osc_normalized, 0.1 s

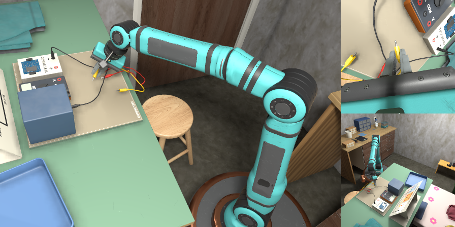R 770 -242 92, 46 2 -89, 88 7 46, 10. Camera 463 619 986, 0 -64 -77, -98 -17 14

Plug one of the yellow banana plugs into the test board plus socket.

[0.135, -0.006, 0.020, -0.210, -0.054, 0.169, 0.99]
